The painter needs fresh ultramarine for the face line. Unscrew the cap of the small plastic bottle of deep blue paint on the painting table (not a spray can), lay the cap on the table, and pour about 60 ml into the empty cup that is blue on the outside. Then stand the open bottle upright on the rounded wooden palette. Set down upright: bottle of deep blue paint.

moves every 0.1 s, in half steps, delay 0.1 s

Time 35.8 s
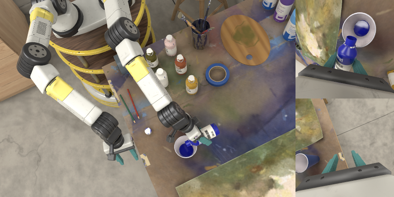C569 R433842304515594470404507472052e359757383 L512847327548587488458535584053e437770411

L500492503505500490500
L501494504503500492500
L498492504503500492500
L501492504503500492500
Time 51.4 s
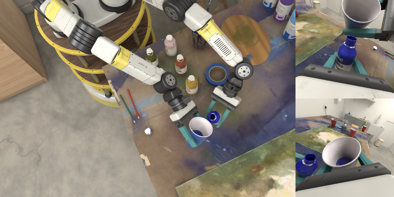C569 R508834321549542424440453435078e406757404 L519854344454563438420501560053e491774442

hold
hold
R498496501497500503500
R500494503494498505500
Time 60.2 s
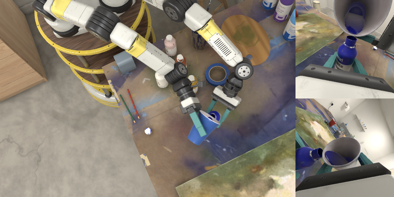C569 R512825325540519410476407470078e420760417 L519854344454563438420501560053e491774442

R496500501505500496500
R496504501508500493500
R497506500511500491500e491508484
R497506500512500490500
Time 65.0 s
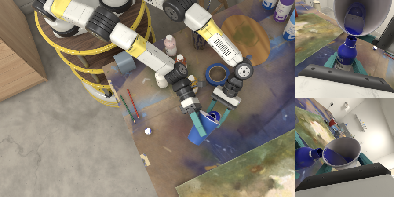C569 R512825324540519410476408469078e420760417 L519854344454563438420501560053e491774442

hold
hold
hold
hold
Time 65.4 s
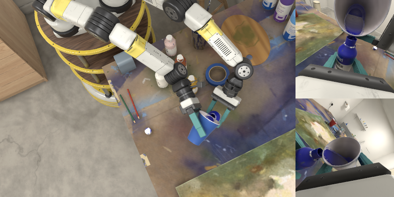C569 R512826324541520411474409468078e420760417 L520854344454563438420501560053e491774442

hold
hold
hold
hold
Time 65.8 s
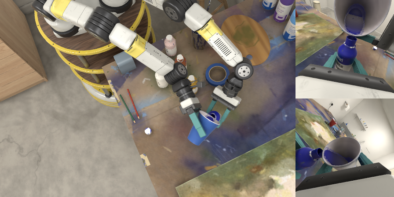C569 R512826324541520411474409468078e420760417 L519854344454563438420501560053e491774442

hold
hold
hold
hold
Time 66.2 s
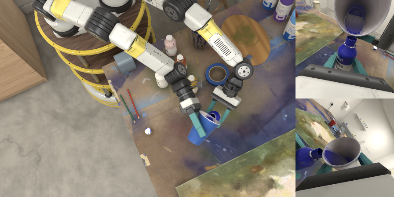C569 R512826324541520411474409468078e420760417 L519854344454563438420501560053e491774442

R497500503503500497500
R498504504508500493500
R497506503511500491500
R497508500512500490500
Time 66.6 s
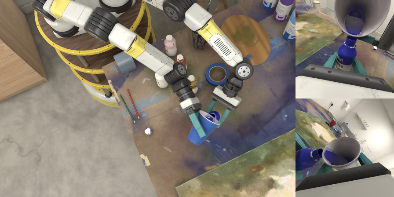C569 R512827325541522412472411464078e419760416 L519854344454563438420501560053e491774442

R497506500511500491500
R497506503509500492500
R496502501506500495500e494508487
hold
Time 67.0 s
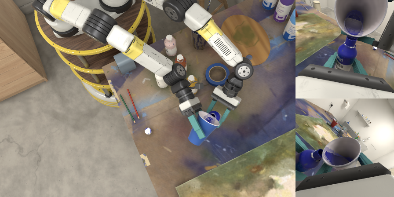C569 R512829325543526414466416458078e418759414 L520854344454563438420501560053e491774442

R498496501498500501500
R497494503495500504500
R497492503493500504500
R497490503491500505500
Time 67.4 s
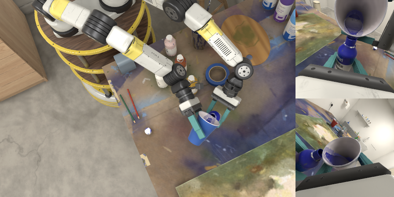C569 R512828324542526413467415459078e417760414 L520854344454563438420501560053e491774442

R497490503492500507500
R498490501492500507500
R497490500492500507500
R497492503492500507500
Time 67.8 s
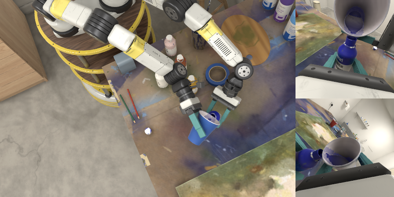C569 R513827325541523412471411464078e419760415 L519854344454563438420501560053e491774442

R497490503493500504500
R498492504493500504500
R497492503494500505500
R498492501494500505500
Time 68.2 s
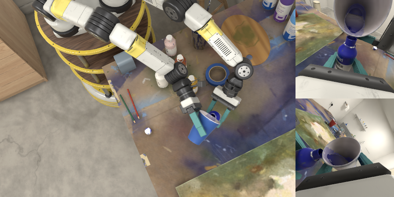C569 R513826325540519411475408469078e420760417 L519854344454563438420501560053e491774442

R497494500495500504500
R497496503495500504500
R497494503
R497494503496500501500
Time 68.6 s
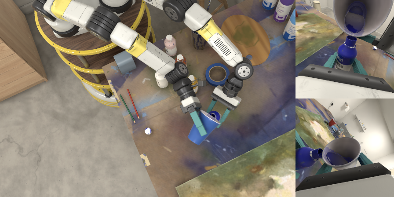C569 R513825325540518410478407472078e421760417 L519854344454563438420501560053e491774442

R497494503496500501500
R497496503497500503500
R498496501497500503500
R498496501
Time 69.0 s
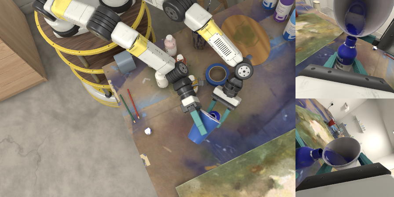C569 R513824325540516410479406474078e421761418 L519854344454563438420501560053e491774442

R497496503498500501500
R496494501498500501500
R496496501498500501500
hold
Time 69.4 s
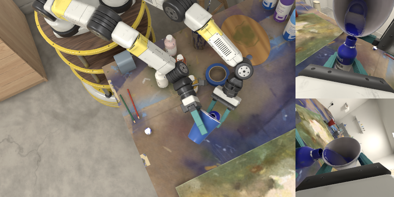C569 R513824325539515409480405475078e422761418 L519854344454563438420501560053e491774442

hold
R497496503498500501500
hold
hold
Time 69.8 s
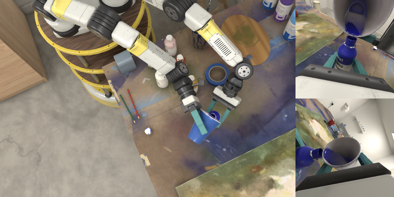C569 R513824325539515409481405476078e422761419 L519854344454563438420501560053e491774442

hold
hold
hold
R497496500497500500500
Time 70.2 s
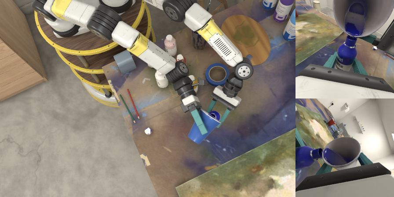C569 R513823325539515409481405476078e422761419 L519854344454563438420501560053e491774442

hold
R497498503500500500500
hold
hold
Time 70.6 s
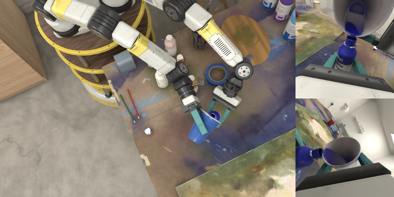C569 R513823325539514409481404477078e422761419 L520854344454563438420501560053e491774442

hold
hold
hold
R497496500498500501500
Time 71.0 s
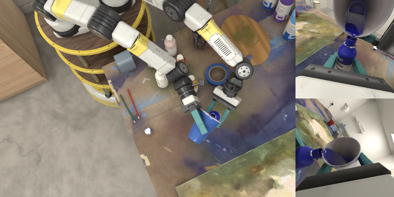C569 R513823325539514409481405477078e422761419 L519854344454563438420501560053e491774442

hold
hold
R497498503
hold
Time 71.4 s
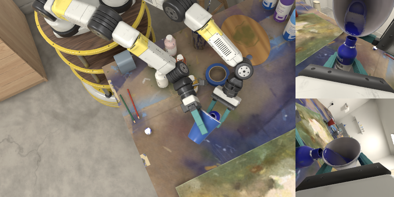C569 R513823325539514409482404477078e422761419 L519854344454563438420501560053e491774442

hold
hold
R496500501503500497500
R496502501508500493500
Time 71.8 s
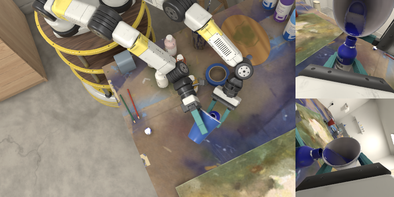C569 R513823325539514409482404477078e422761419 L519854344454563438420501560053e491774442

R496504498509500492500
R496506498509500492500
R494506500509500492500
R496504501509500492500
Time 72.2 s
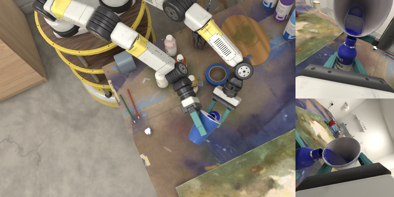C569 R513825325540518410477407471078e421761418 L519854344454563438420501560053e491774442

hold
hold
hold
hold
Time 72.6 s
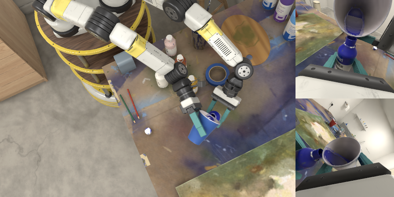C569 R513826325541520411474409468078e420760417 L520854344454563438420501560053e491774442

hold
hold
hold
hold
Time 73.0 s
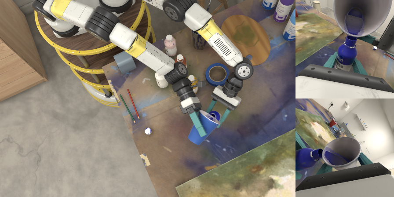C569 R513826325541520411474409468078e420760417 L519854344454563438420501560053e491774442

hold
hold
hold
R496500501503500497500
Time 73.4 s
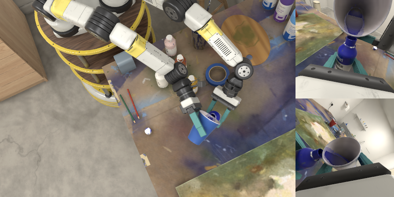C569 R513826325541520411474409468078e420760417 L519854344454563438420501560053e491774442

R496500501505500496500
R494502500508500493500
R493502498512500490500
R492504497515500487500e483500477
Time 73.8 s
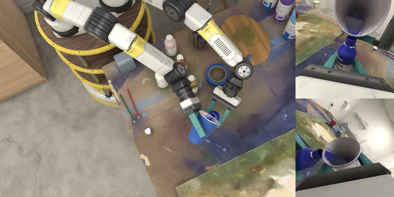C569 R512827325541523412471412464078e419759416 L519854344454563438420501560053e491774442

R492506497518500484500
R490510495523500483500
R490510495524500482500
R489510494523502480500
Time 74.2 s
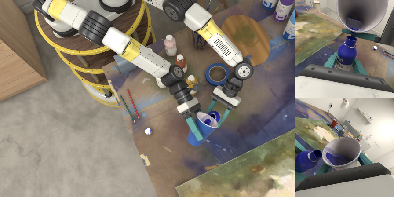C569 R511828324544529415462420453078e415758412 L519854344454563438420501560053e491774442

R486512493524504479500
R488512495524506479500
R485512495524508479500
R487514498523508478500
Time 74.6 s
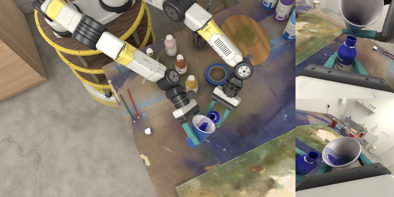C569 R509832322547538420448439440078e410757408 L519854344454563438420501560053e491774442

R486518496523508478500
R486522496523510478500
R485522495522514476500
R483524496520516477500e486524475
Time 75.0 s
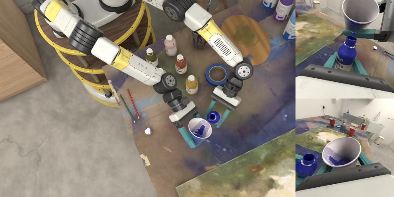C569 R507836321548544424434461436078e406758403 L519854344454563438420501560053e491774442

R485526497520514477500
R481530493519514479500
R478536490517516480500
R473546484514518480500
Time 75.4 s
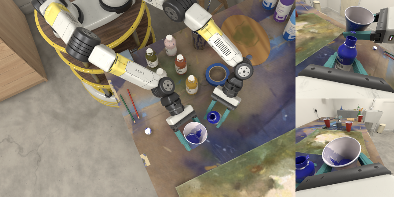C569 R503843319547547425422482440078e402762398 L519854344454563438420501560053e491774442

R468554478511520482500
R468562478509518487500
R469562479506514489500
R477556486505510493500
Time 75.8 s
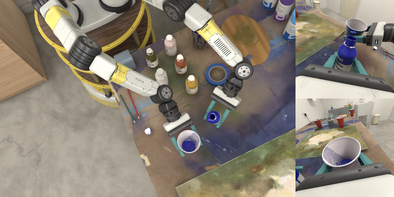C569 R498854315543548423414495449078e401770394 L520854344454563438420501560053e491774442

R484546490502508496500e504548489
R490534498
R493524501
R498510501
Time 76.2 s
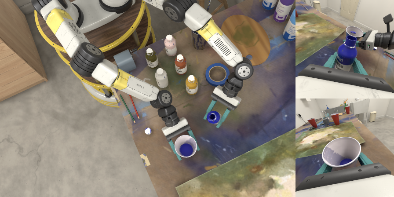C569 R495866312540548422411500454078e401779392 L519854344454563438420501560053e491774442

R498504501
hold
R497500503
hold
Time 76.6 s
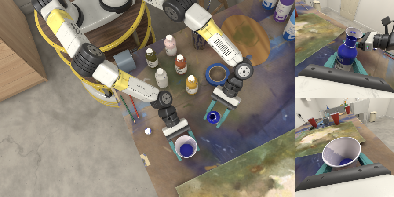C569 R495867312540548422411499454078e402780392 L519854344454563438420501560053e491774442

hold
hold
hold
hold
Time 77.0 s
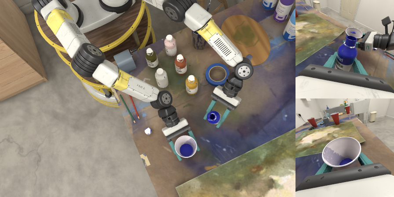C569 R495867312540548422411499454078e402780391 L519854344454563438420501560053e491774442

hold
hold
hold
hold
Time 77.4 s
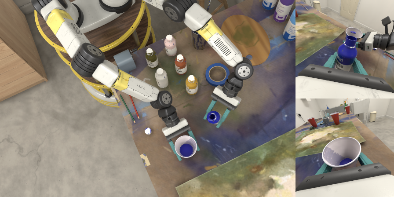C569 R495867312540548422411499454078e402780392 L519854344454563438420501560053e491774442

hold
hold
hold
R498498501500500500526 L505494512499498498500
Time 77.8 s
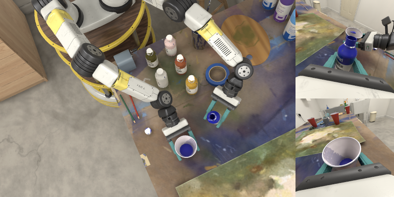C569 R495867312540548422411499454078e402780392 L519854344454563438420501560053e491774442

R497498503 L512490524497494500500
R494494508 L528484542497492500500
R490490516 L538482557497490500500
R485480526 L549476572494486500500e518466542
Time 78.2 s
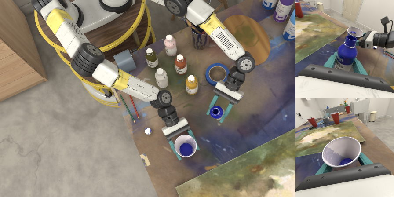C569 R494867313540549422411499454079e401780392 L524852351457562434417502556053e493770445

R479474537 L555474582493484501500
R473468545 L560474585494484500500
R468464546 L560474585496484501500
R460458540e470452499 L559474584496482501500
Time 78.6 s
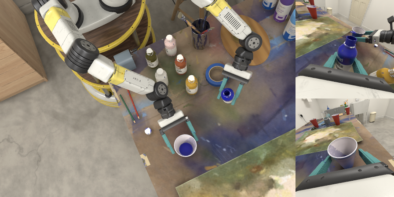C569 R490861322540548422411499454104e398771392 L537847368465559427411504546053e497761457

R452452531 L560476585494482500500
R442446516 L558476585493484501500
R437442504 L555478588493484501500
R436444497 L547486591494482500500
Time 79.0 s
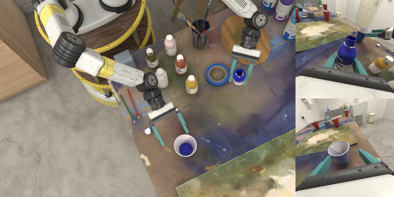C569 R479850327540548422411499454104e390759392 L550842386475555420406505534053e500755470

R444450496 L540492595494482500500
R459462496 L531500597493482501500
R473476497 L525504603493482501500
R486488499 L521508604493482501500
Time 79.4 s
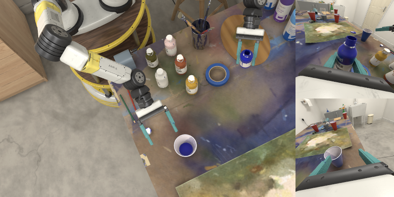C569 R470842326540548422411499454104e380747394 L558841404485551416403506522053e503751483

L521508604493482501500
L521510604494482500500e506500547
L521512604494482500500
L519516595494482502500
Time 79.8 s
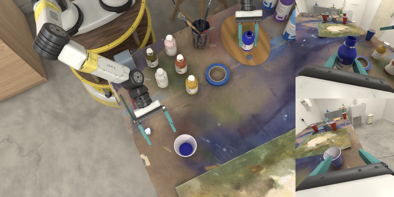C569 R468840326540548422411499454104e379746394 L564844430498547412400507506053e504749495

L516526586493482504500
L512542566493484504500
L508556546491486505500
L504560523491490505500
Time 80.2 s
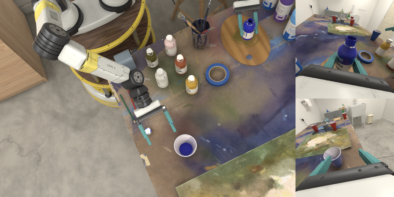C569 R468840326540548422411499454104e379746394 L568850445507542410400505494053e506753505

L502558509493492504500
L498544501
L496528501498498501500
L497514500
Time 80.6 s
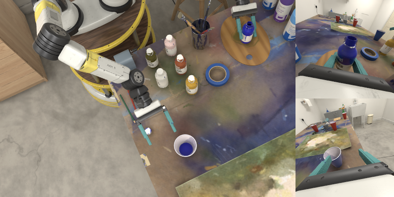C569 R468840326540548422411499454104e379746394 L569863448512538408401501488053e511764509

L498506501
L498500501
hold
hold
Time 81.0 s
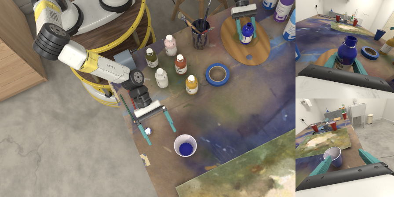C569 R468840326540548422411499454104e379746394 L569865448512538408401500488053e511766509

hold
hold
hold
hold
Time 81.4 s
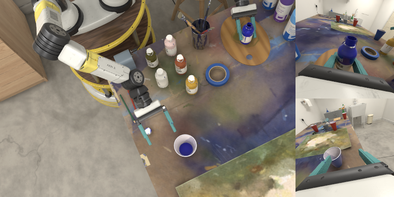C569 R468840326540548422411499454104e379746394 L569865448511538408401500488053e511766509

hold
hold
hold
hold
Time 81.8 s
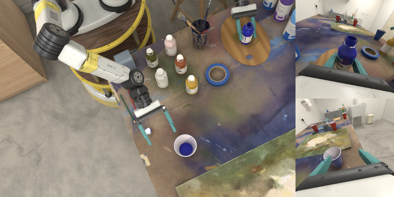C569 R468840326540548422411499454104e379746394 L569865448511538408401500488053e511766509

hold
hold
hold
hold
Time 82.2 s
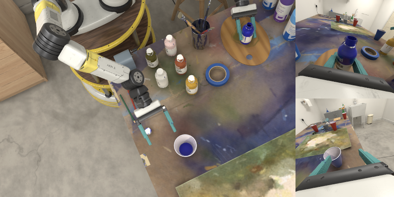C569 R468840326540548422411499454104e379746394 L569865448511538408401500488053e511766509

hold
hold
L497500500500500500535
hold
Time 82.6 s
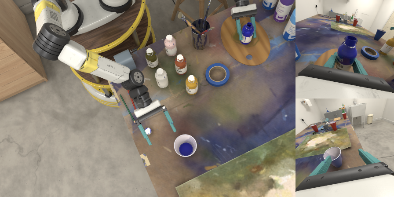C569 R468840326540548422411499454104e379746394 L569865448511538408401500488053e511766509

hold
hold
hold
hold
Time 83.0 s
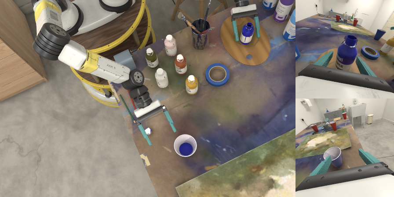C569 R468840326540548422411499454104e379746394 L569865448511538408401500488088e511766509

L497496503
L498494507
L498492513
L494488524
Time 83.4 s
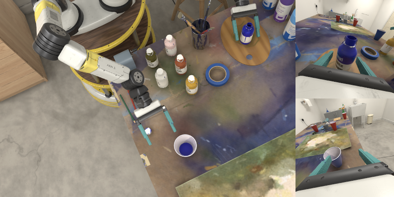C569 R468840326540548422411499454104e379746394 L569865449511538408401500488088e511766509

L492484536
L492476549
L492468555
L492458555
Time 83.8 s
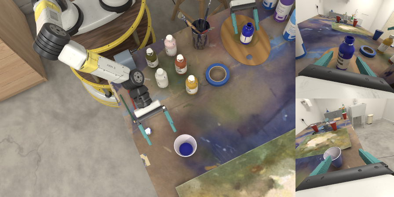C569 R468840326540548422411499454104e379746394 L568861457512538408401500488088e510763513

L492448549
L493438541
L493438532
L494448521
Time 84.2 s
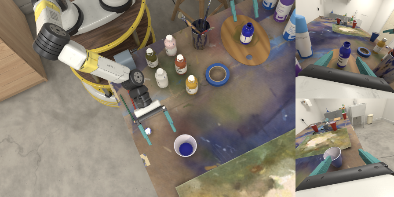C569 R468840326540548422411499454104e379746394 L566850467512538408401500487088e506755517

L495462512
L497476508
hold
hold
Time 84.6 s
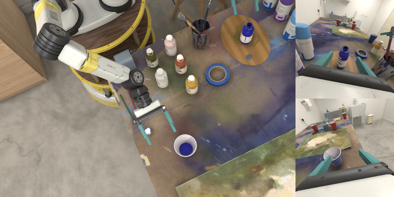C569 R468840326540548422411499454104e379746394 L566843470511538408401500488088e503750518

hold
hold
hold
hold
